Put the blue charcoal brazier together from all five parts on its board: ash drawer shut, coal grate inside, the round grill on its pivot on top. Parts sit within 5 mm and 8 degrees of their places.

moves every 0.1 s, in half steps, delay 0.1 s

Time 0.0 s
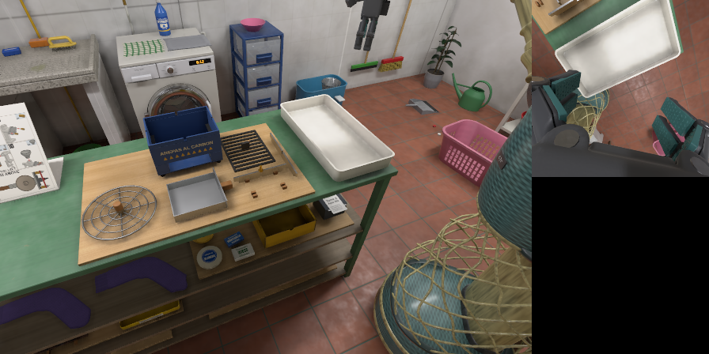C544 R586589506500600500534500594112e700522545

hold
B500500502
B500500509
B500500518
B500500527
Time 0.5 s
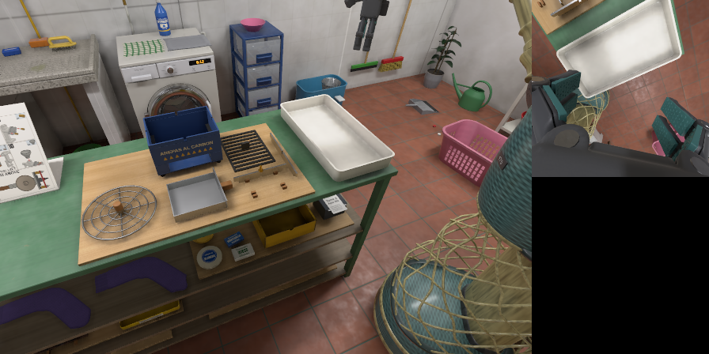C544 R583589502500600500531500595112e696522544

R498500496 B500500535
R498500496 B500500543
B500500551
R498500496 B500500558
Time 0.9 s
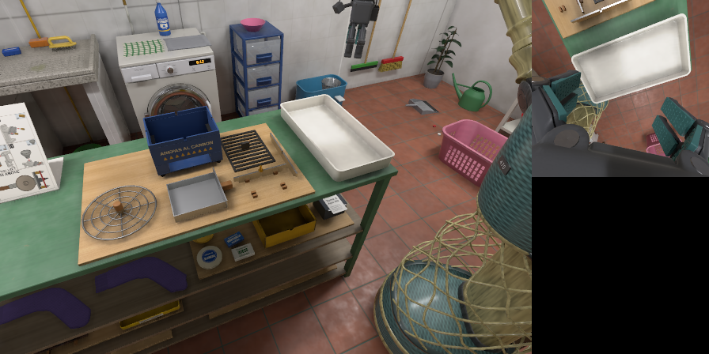C544 R569589484500600500519500598112e675522540

B500500564
B500500569
B500500573
R499498497 B500500577
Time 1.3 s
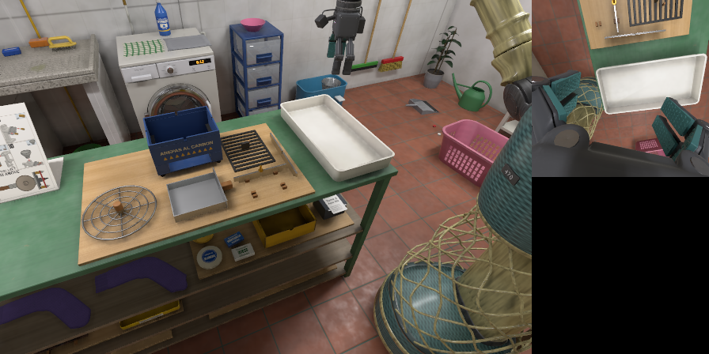C544 R552589452500600500498500600112e644522528

B500500579
B500500580
B500500581
B500500581
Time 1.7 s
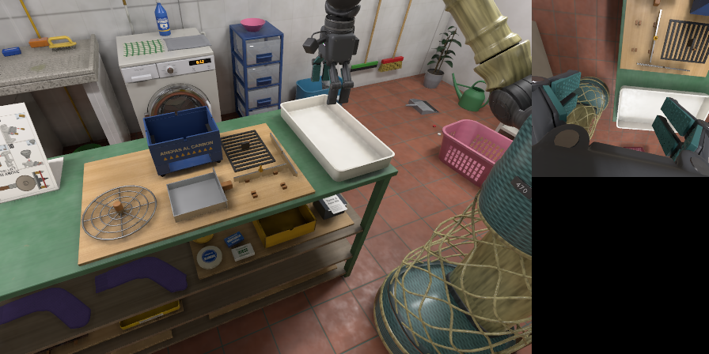C544 R541589410500600500474500596112e612522507

B500500579
B500500576
B500500573
B500500569
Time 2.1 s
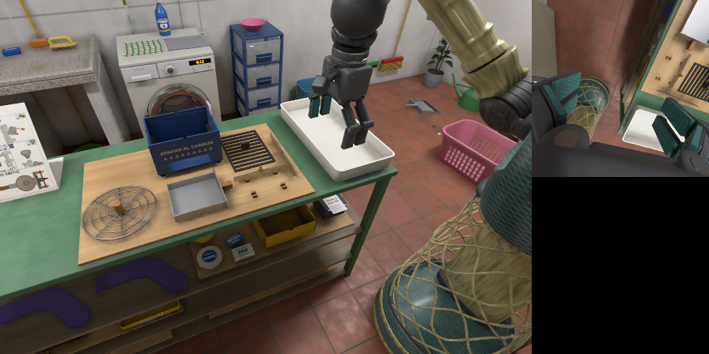C544 R541589368500600500452500588112e587522479

B500500563
R502500501 B500500556
B500500550
B500500543
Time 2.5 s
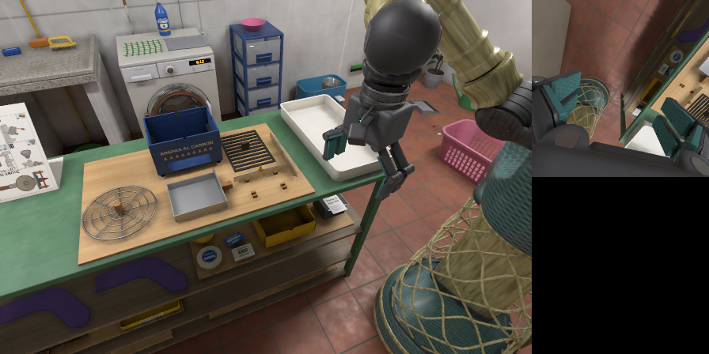C544 R547589338500600501437500578112e573522455

R502498501 B500500534
B500500526
R501498503 B500500517
R500500504 B500500508
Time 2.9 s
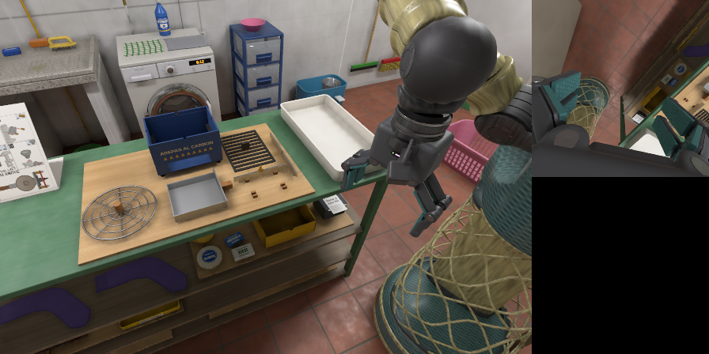C544 R552589324500600501431500572112e568522443

B504500502
B514500500
B526500499
B537500499
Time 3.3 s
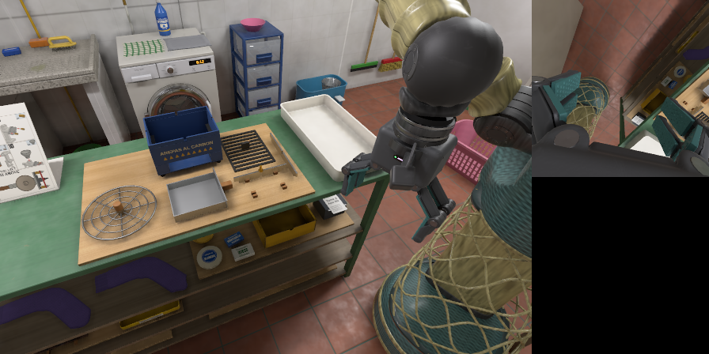C544 R548589320500600500431500572112e563522439

B546500499
B554500499
B560500499
B563500499
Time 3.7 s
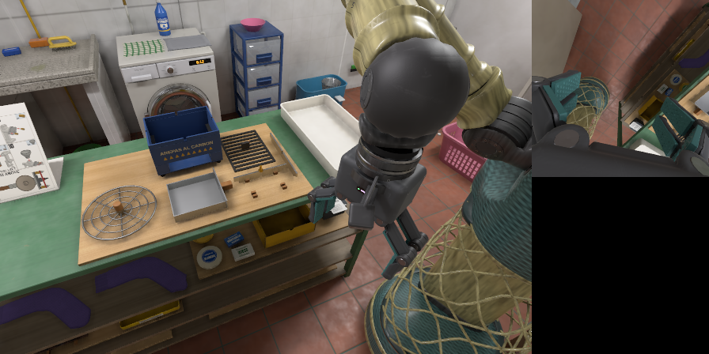C544 R531589304500600500431500572112e547522423

B564500499
B561500500
B556500500
B549500500
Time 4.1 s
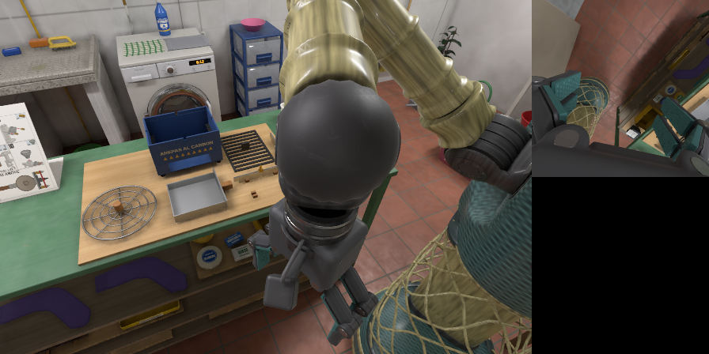C544 R511590286500600500431500572112e527522405

B540500500
B529500500
B517500500
B507500498
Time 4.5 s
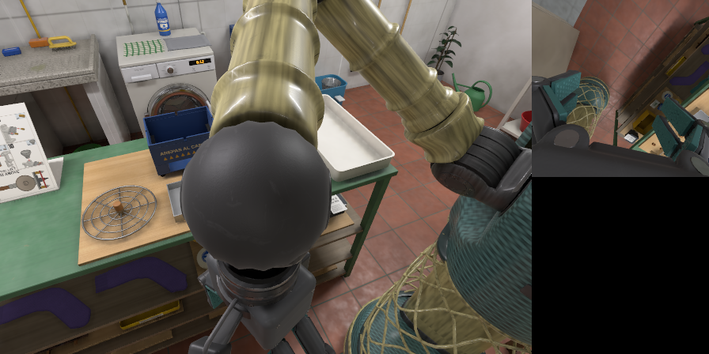C544 R501590277501600501431500572112e518522396

B504500493
B506500484
B510500474
R497502501 B514499464
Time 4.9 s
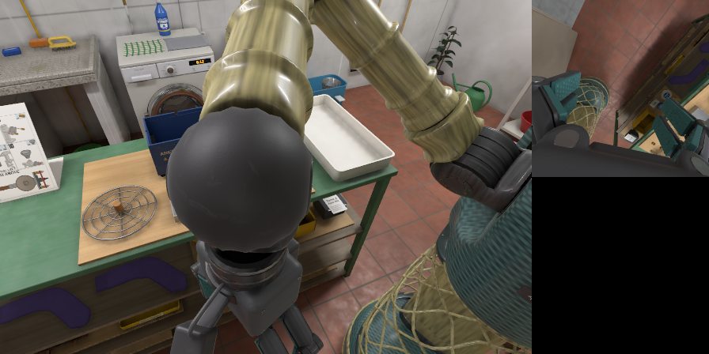C544 R497589282500600500434500575112e518522401

B518499455
R501498503 B521499448
B524499441
B527498434
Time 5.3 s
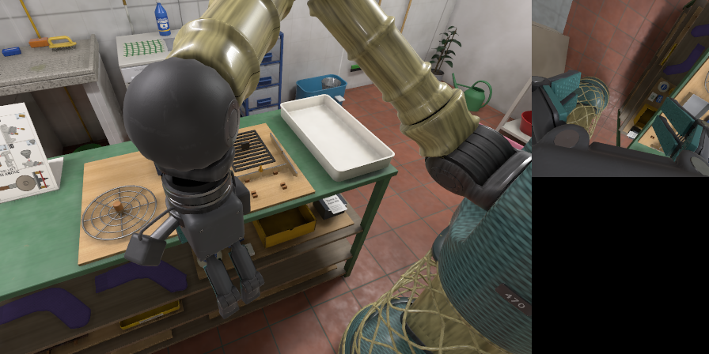C544 R483589304500600500447500585112e523522418

R499500502 B529498429
B531498427
B532498423
R501500498 B533497421
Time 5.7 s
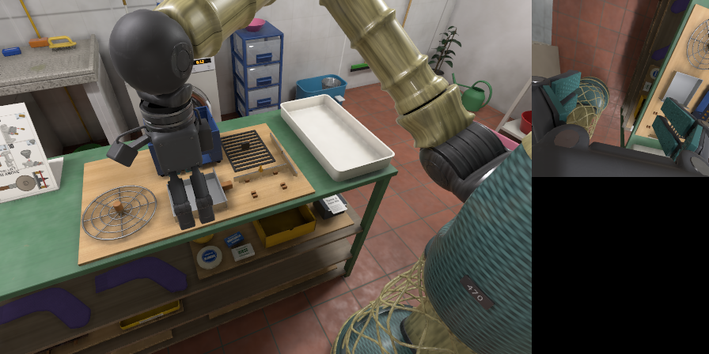C544 R469589339500600500467500595112e533522440

B533497420
B533497423
B532498425
B530498428
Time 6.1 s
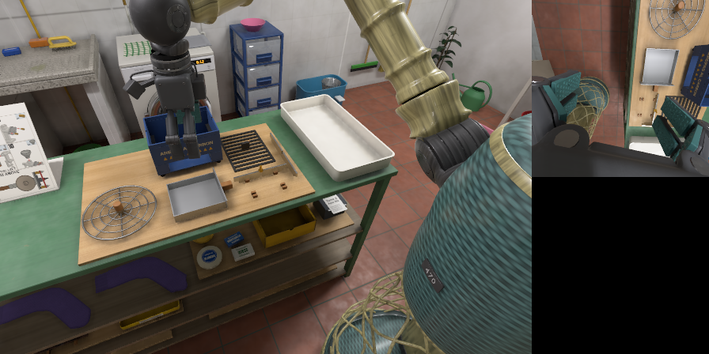C544 R463589378500600500491500600112e550522460

B528498431
B526498437
R501498498 B523498444
B520499452
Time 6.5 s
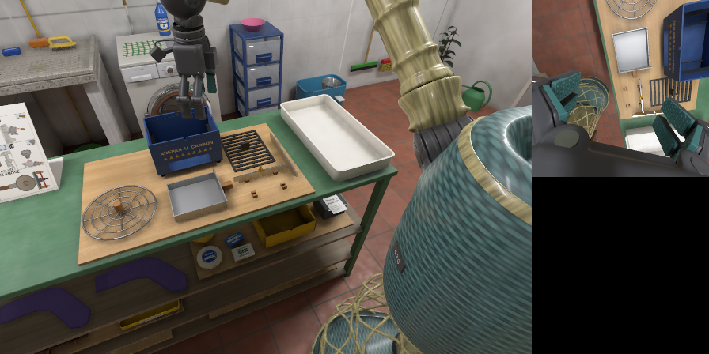C544 R465589410500600500511500599112e567522474

B517499460
R500498496 B514499468
B509499477
R499500497 B505499487
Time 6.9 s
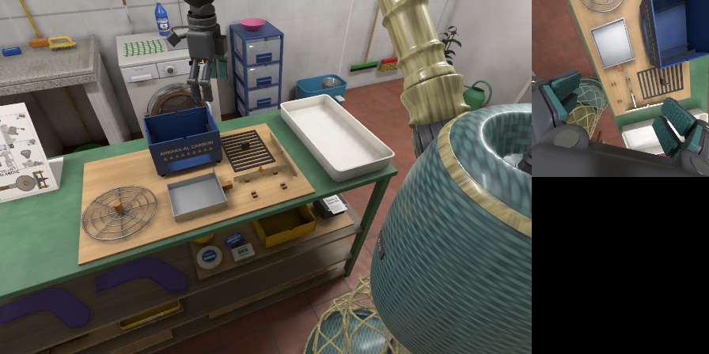C544 R468589425500600500520500598112e575522479

R499498495
R499498495
hold
hold
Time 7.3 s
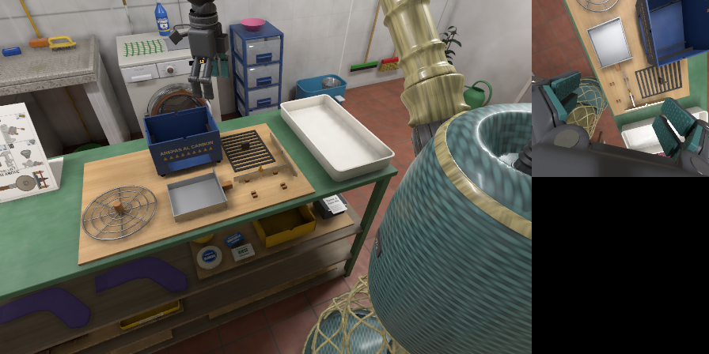C544 R468589425500600500521500598112e576522479

R500506500500494500460
R498514499500486500460
R497528501500474500460
R497540501500462500460
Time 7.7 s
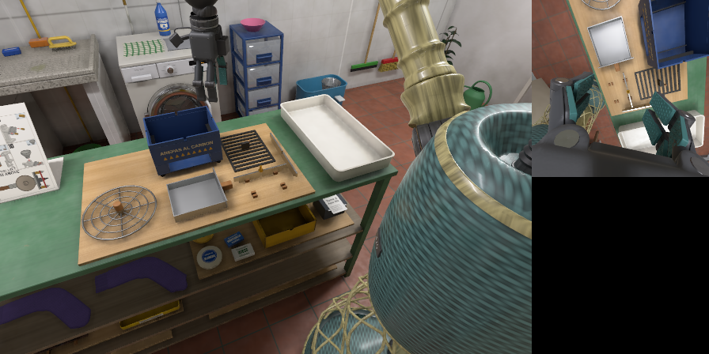C544 R468592426500600500510500599071e575524480

R495552501500452500460e484536523
R495558501500446500468e482542526
R495560501500444500500e481542524
R494558499500442500500e480538521
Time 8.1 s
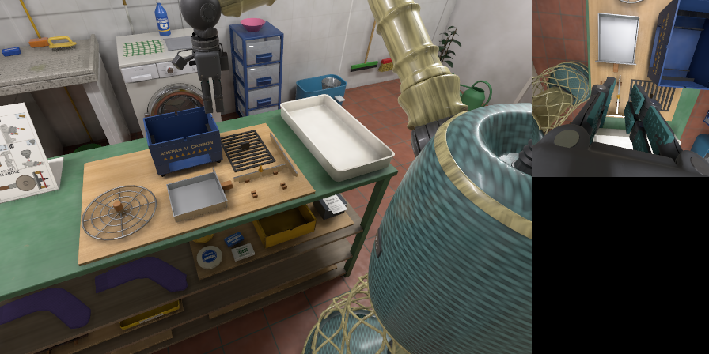C544 R467605427501600500471500596026e571532485

R495560501500442500500e481538519
R495560501499442502500e484538518
R495560501499444502500e485538517
R496558502500444500500e483536516
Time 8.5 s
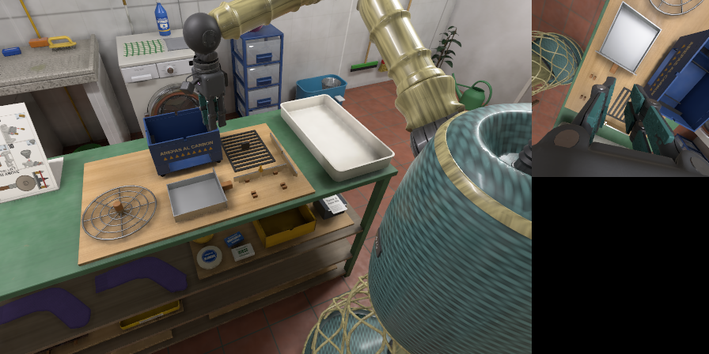C544 R465618427500600500433500574026e567540489

R495558501500444500500e483536516
R495558501500444500500e483536513
R495560501500444500500e484534511
R495560501499442502500e484534511
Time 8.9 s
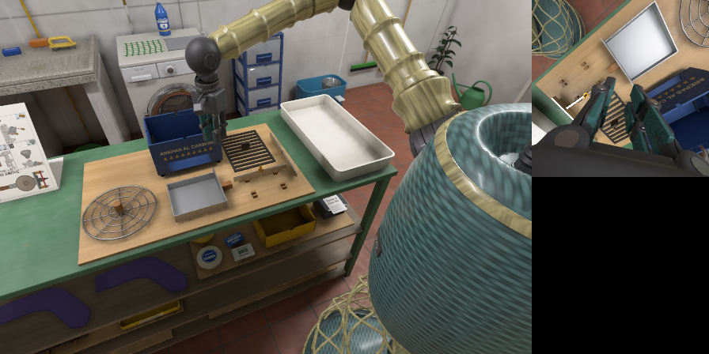C544 R464631428501600500408501539026e563548492

R495558501499442502500e487532511
R496560502500442500500e485536510
R496564502502444501500e481536507
R495566501502446501500e481534507
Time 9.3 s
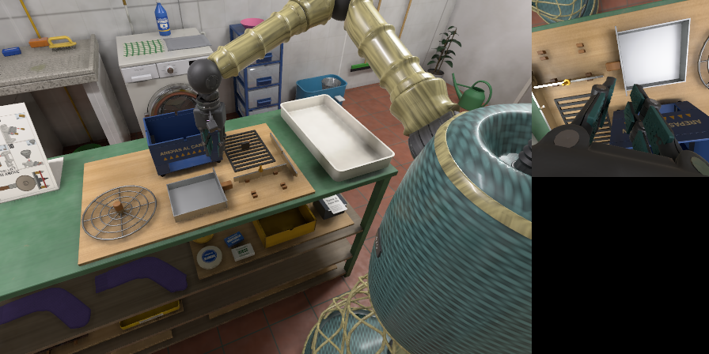C544 R463645428501600500400501496026e559555494

R495566501500450500500e481534507
R495564501499456502500
R496548502499470502500
R497532501500482500500
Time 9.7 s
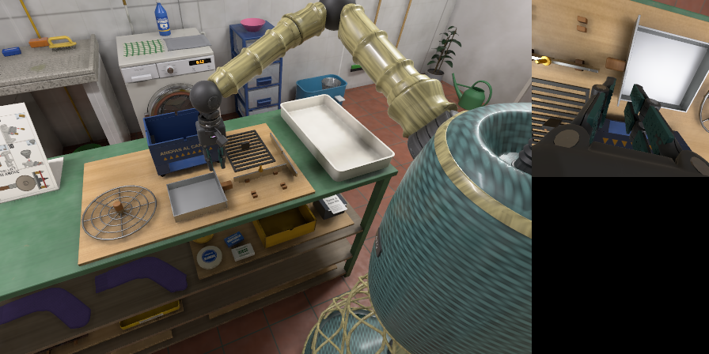C544 R462659429500600500407500464026e555562495

R498514499
R501504498500498500500
hold
hold
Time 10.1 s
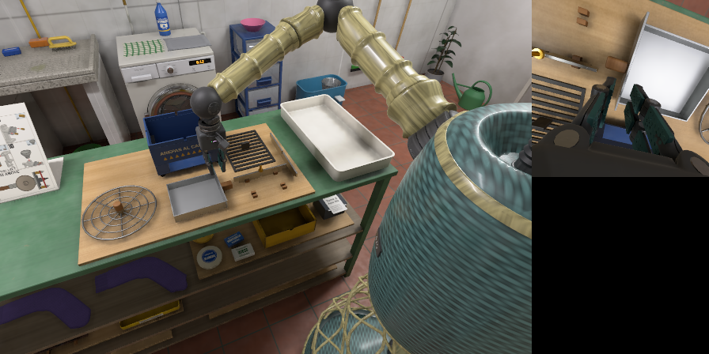C544 R462661429501600500408500461026e554562495

R497506501
R496516500
R494528499502500501500
R495538501e487518499
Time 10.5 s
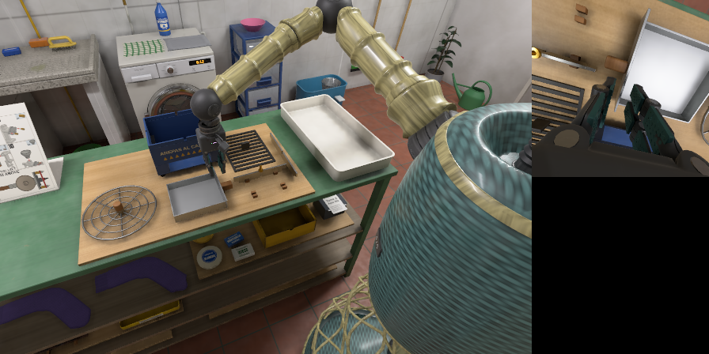C544 R461664429500600500408500461026e553563494

R497542501
R500544500
R501538498
R501532498
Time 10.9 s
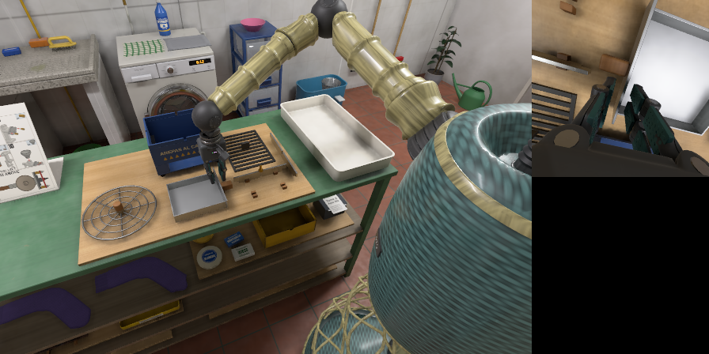C544 R461674429500600500408500461026e550567494

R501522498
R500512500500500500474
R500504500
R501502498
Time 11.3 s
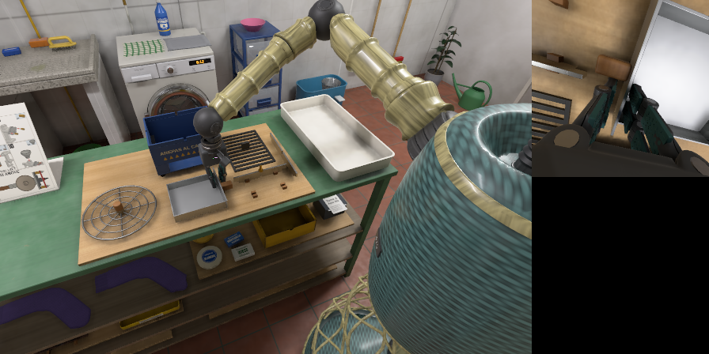C544 R460677430500600500408500461003e549568494

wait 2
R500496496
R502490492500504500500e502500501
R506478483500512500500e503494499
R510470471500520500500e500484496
